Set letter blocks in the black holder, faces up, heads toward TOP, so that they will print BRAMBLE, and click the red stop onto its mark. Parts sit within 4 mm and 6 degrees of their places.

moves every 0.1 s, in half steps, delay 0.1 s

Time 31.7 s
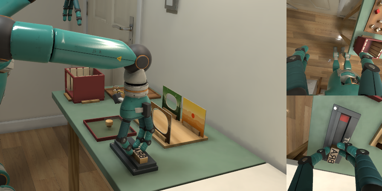C519 R501600443502600500567499574021t500480646i512516645m488520647e431529418 L424543620500600501555501416126t500575645i512426647m488426647e365519651

Ri500504501
R500492500t500499500
R500476500
R494456524500508500500
R488440566500522500500i500501500
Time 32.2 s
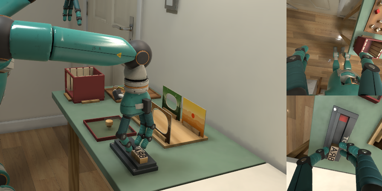C519 R501594444503600500569498572026t500478646i512520646m488521647e430529418 L424543620500600501555501416126t500575645i512426647m488426647e365519651

R481436599501530503500
R478444613501532503500
R478456622501534503500
R477466624501536503500
R476476626501534503500
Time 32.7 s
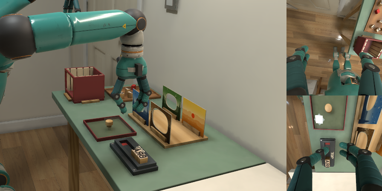C519 R496581472502600499586499551026t500478646i512521646m488521647e438528422 L424543620500600501555501416126t500575645i512426647m488426647e365518651

R476482626502534501500
R476488626502534501500
R475494627501534503500e570506573
R477500628501536503500e567504583
R478504626502536501500e560502591
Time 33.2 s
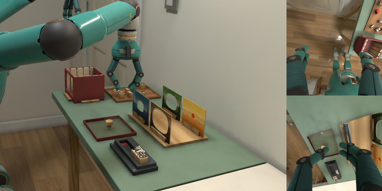C519 R490577507500600499598500521026t500478646i512521646m488521647e457531439 L424543620500600501555501416126t500575645i512426647m488426647e365518651

R476512626502534501500
R476516626503530499500
R476524626502522501500
R477530624500512500500
R477540619e521512609
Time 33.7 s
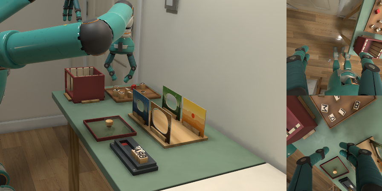C519 R483582542499600499600500494026t500478646i512521646m488521647e472534467 L424543620500600501555501416126t500575645i512426647m488426647e365518651

R477550615e513516604
R482550597e507522590
R488546569
R494534537
R498518512
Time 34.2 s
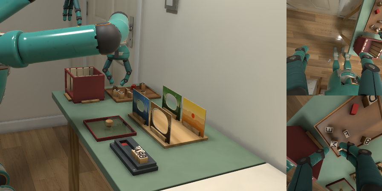C519 R479594568500600499600500494026t500478646i512521646m488521647e475539493 L424543621500600501555501416126t500575645i512426647m488426647e365518651

R499502502
hold
hold
R502510501
R501518503
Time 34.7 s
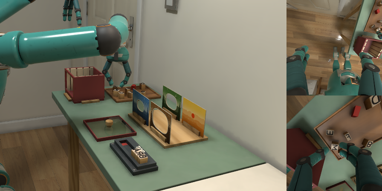C519 R478596569500600499600500494026t500478646i512521646m488521647e475540495 L424543620500600501555501416126t500575645i512426647m488426647e365518651

R501524503
R500524500
R500518500
R500510500
R500504500
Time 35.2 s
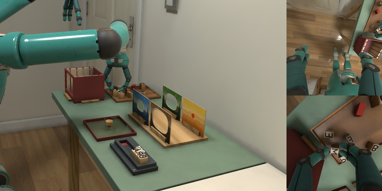C519 R479601569500600499600500494026t500478646i512521646m488521647e476543495 L424543620500600501555501416126t500575645i512426647m488426647e365518651

R500502500
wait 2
Rt500504500i500496500m500495500
Rt500505500m500494500
Rt500505500i500495500m500494500
Rt500505500i500495500m500495500
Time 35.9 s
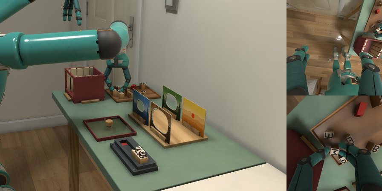C519 R479602569500600499600500494020t500481646i512518646m488518647e476543495 L424543620500600501555501416126t500575645i512426647m488426647e365518651

Rt500502499i500499500m500497499
Rt500504498i500499499m500496498
R500498500m500495498
R500484500t500506498i500497499m500494498
R500466496t500505499m500493498
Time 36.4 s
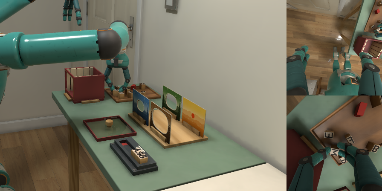C519 R479602569500600499600500494016t500483645i512515646m488517647e476543495 L424543620500600501555501416126t500575645i512426647m488426647e365518651

R504444471i500498500
R510430442t500504499
R517434414e493464415
R518448394500498500500e488472399
R519458383500494500500e481482390
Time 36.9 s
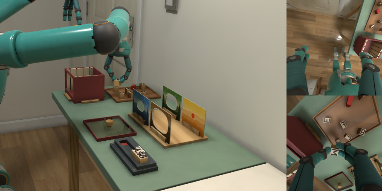C519 R481587557500600500600500494014t500484645i512513646m488517647e475536483 L424543620500600501555501416126t500575645i512426647m488426647e365518651

R521466380499490502500e472484390
R520476377499482502500
R521482375499474502500
R521490375500468500500
R523496376498468499500
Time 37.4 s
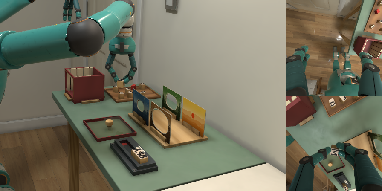C519 R486578523500600500600500508014t500484645i512513646m488517647e466532453 L424543620500600501555501416126t500575645i512426647m488426647e365519651

R521500375498468499500
R521502375497468501500
R521508375497468501500
R523514376500468500500
R523520376500468500500
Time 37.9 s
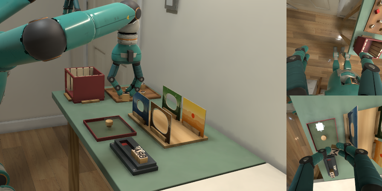C519 R492579485500600500592500540014t500484645i512513646m488517647e444529426 L424543620500600501555501416126t500575645i512426647m488426647e365519651

R522526378498466499500e442496460
R521534380498466499500e450502467
R520540386498468499500
R514542414498478499500
R509538446498488499500
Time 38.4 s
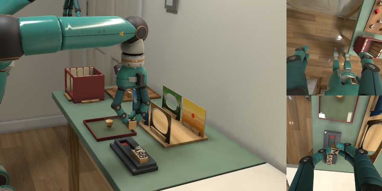C519 R497586455500600500577500564014t500484645i512513646m488517647e432529419 L424543620500600501555501416126t500575645i512426647m488426647e365518651

R504522475500494500500
R501506494
hold
R500498500498500499500
hold
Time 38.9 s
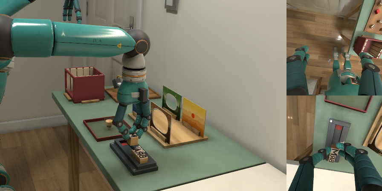C519 R498592448500600500573500568014t500484645i512513646m488517647e430528418 L424543620500600501555501416126t500575645i512426647m488426647e365518651

R501502503
R501514503499502497500
R502526501498504495500
R501528498
R500526500
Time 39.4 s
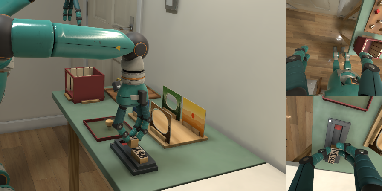C519 R499595448502600499574499567014t500484645i512513646m488517647e430528418 L424543620500600501555501416126t500575645i512426647m488426647e365518651

R500520500501500498500
R501514498
R502508496
R502504496
hold
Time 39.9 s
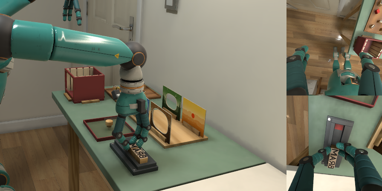C519 R499599448503600499574498567014t500484645i512513646m488517647e430528418 L424543620500600501555501416126t500575645i512426647m488426647e365518651

R501500498
hold
hold
Rt500503499m500495498
Rt500501500m500498500
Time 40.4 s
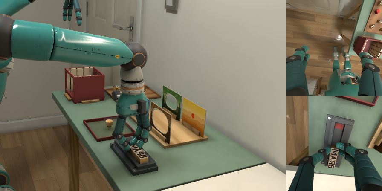C519 R499600447503600499574498567014t500484645i512513646m488517647e430528418 L424543620500600501555501416126t500575645i512426647m488426647e365518651

Rt500499500i500501500m500501500
Rt500498500i500503500m500502500
Rt500496500i500504500m500503500
Rt500496500i500505500m500504500
hold
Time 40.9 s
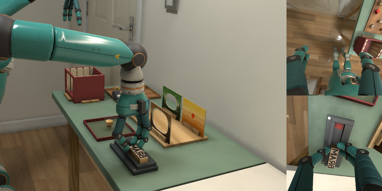C519 R499600447503600499574498567022t500480646i512516646m488520648e430528418 L424543620500600501555501416126t500575645i512426647m488426647e365518651

Ri500504501m500501499
R500498500t500499500
R500484500
R501466507
R502446539499498502500i500501500
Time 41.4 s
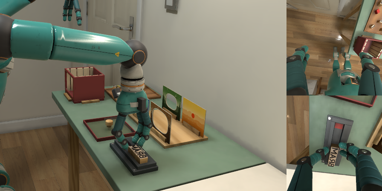C519 R499597447503600499574498567026t500478646i512520646m488521647e430528418 L424543620500600501555501416126t500575645i512426647m488426647e365518651

R503428574499496502500
R506430596500494500500
R506440608502494501500
R507450615501496503500
R508460617499496502500
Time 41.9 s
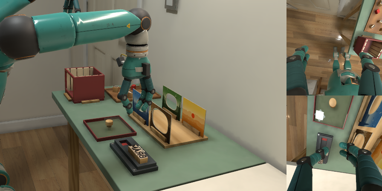C519 R500580471502600499571499570026t500478646i512521646m488521647e439529423 L424543620500600501555501416126t500575645i512426647m488426647e365518651

R507472619500496500500
R506480621502496501500
R507488624501494503500e566504580
R508496622500494500500
R507502624500496500500
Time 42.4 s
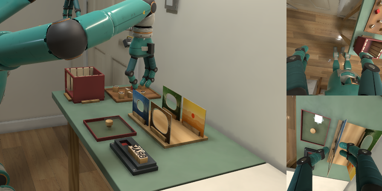C519 R503574504501600499568500573026t500478646i512521646m488521647e459532442 L424543620500600501555501416126t500575645i512426647m488426647e365518651

R505510623502496501500
R507516624502494501500
R507524619500494500500
R506536616500496500500
R507546615501496498500
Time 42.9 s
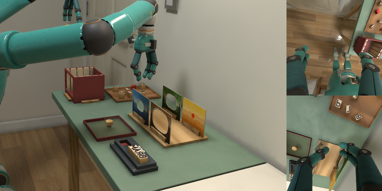C519 R505578538500600499565501576026t500478646i512521646m488521647e472534470 L424543620500600501555501416126t500575645i512426647m488426647e365519651

R507556610501494498500e511522599
R505560600e504524590
R504556577503496499500e500524568
R502548547
R502526522
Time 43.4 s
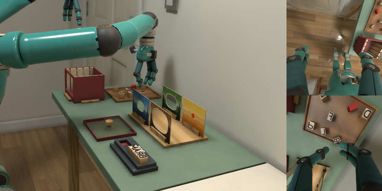C519 R506594565500600500561500579026t500478646i512521646m488521647e475542497 L424543621500600501555501416126t500575645i512426647m488426647e365519651

hold
R500500500500500500500
hold
hold
R501510498
R499520497
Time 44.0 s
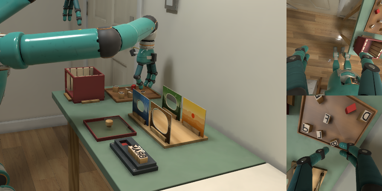C519 R506595566500600500561500579026t500478646i512521646m488521647e475542498 L424543620500600501555501416126t500575645i512426647m488426647e365519651

R499526497
R500524500
R500518500
R500512500
hold
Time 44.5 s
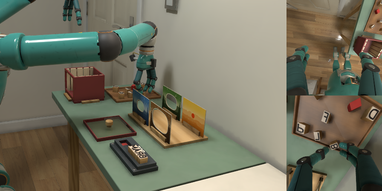C519 R506601565500600500561500579026t500478646i512521646m488521647e476545497 L424543620500600501555501416126t500575645i512426647m488426647e365519651

hold
hold
Rt500506500i500495500m500495500
hold
Rt500506500m500495500
Rt500501500i500499500m500499500
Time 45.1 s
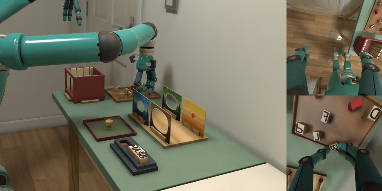C519 R506602565500600500561500579018t500482646i512518647m488518647e476546497 L424543620500600501555501416126t500575645i512426647m488426647e365519651

Rt500504498i500497499m500498499
hold
R500492500t500505498i500495498m500497499
R500476500
R498454487500488500500i500494498
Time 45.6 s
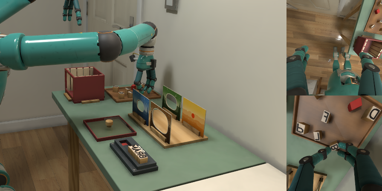C519 R506600565500600500561500579015t500484645i512518647m488515646e476545497 L424543620500600501555501416126t500575645i512426647m488426647e365519651

R496430466500470500500
R496418439500452500500e498458444
R493422415500440500500
R493430399500432500500
R493440390500430500500
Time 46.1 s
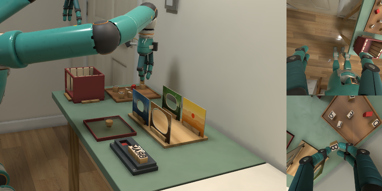C519 R505581550501600500526500597015t500484645i512518647m488514646e475537485 L424543620500600501555501416126t500575645i512426647m488426647e365518651

R491452384497432501500
R491464380497432501500
R492476378499430502500
R493486376499430502500e454488399
R492496375498432499500
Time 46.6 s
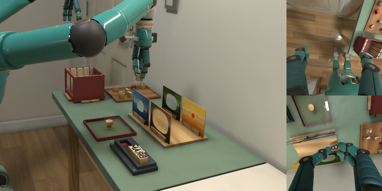C519 R502570517500600500461500592015t500484645i512518647m488514646e468533458 L424543620500600501555501416126t500575645i512426647m488426647e365518651

R491504377498432499500
R492512375497430501500
R494518379499430502500
R493530381500430500500
R491542384498432499500
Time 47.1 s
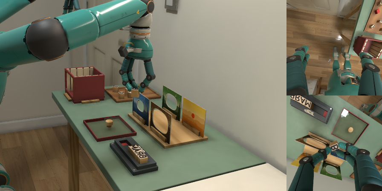C519 R500573483500600500413500549015t500484645i512518647m488514646e451530432 L424543620500600501555501416126t500575645i512426647m488426647e365518651

R493552390498432499500
R494560392500430500500e438494460
R494562409500440500500e452500470
R497554437498460499500
R497536467498480499500
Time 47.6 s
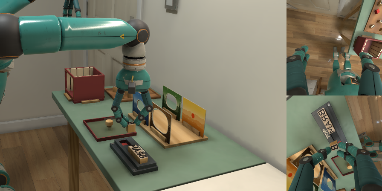C519 R498588455500600500400500492015t500484645i512518647m488514646e433528420 L424543620500600501555501416126t500575645i512426647m488426647e365518651

R498516487
R501502498500498500500
hold
hold
R502514501499502502500
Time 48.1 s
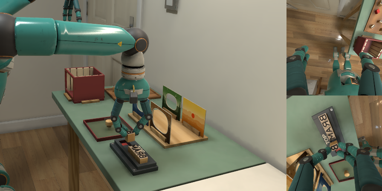C519 R498592452500600500401500485015t500484645i512518647m488514646e431528419 L424543620500600501555501416126t500575645i512426647m488426647e365518651

R502528501498502504500
R503530499
R501526498
R501520498
R501512498t500503500i500494498
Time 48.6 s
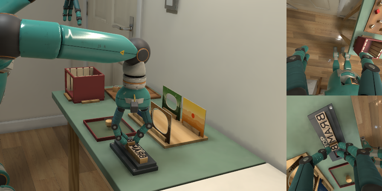C519 R498598452498600499401498486015t500484645i512518647m488514646e433528420 L424543620500600501555501416126t500575645i512426647m488426647e365518651

R502506496
R502504496
hold
hold
hold
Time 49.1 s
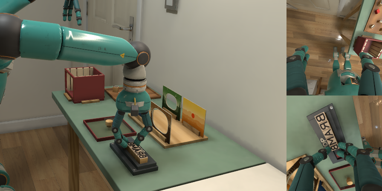C519 R499599452498600499401498486015t500484646i512518646m488514646e433528420 L424543620500600501555501416126t500575645i512426647m488426647e365518651

Rt500502499i500497499
Rt500501500i500499500
Rt500498500i500502500m500502500
Rt500497500i500503500m500503500
Rt500497500i500503500m500503500
hold
Rt500498500i500499500m500502501
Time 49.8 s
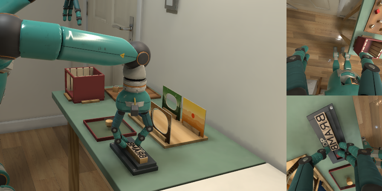C519 R498600451498600499401498486021t500481646i512521647m488516646e433528420 L424543620500600501555501416126t500575645i512426647m488426647e365518651

Rm500502501
R500492500m500502501
R500478500m500502500
R500458518497504501500
R498436551495510502500m500501500
R495428581492512502500
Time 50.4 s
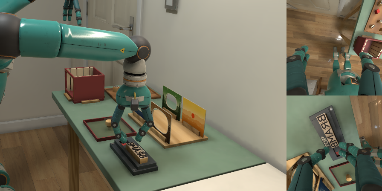C519 R498594453498600499401498488023t500479646i512519647m488519646e433528420 L424543620500600501555501416126t500575645i512426647m488426647e365518651

R496432597489512503500
R495444604489514503500
R494456610492514502500
R494466613491514504500
R494474617491514504500
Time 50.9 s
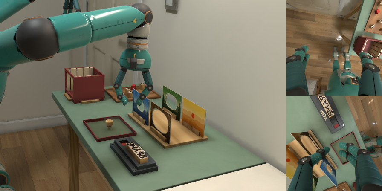C519 R497578479496599490400496500023t500479646i512519647m488519646e449530431 L424543620500600501555501416126t500575645i512426647m488426647e365518651

R494484617491514504500e569508591
R494492617491514504500
R494498617491512504500
R493506619491512504500e540488608
R494514617494514503500e526468609
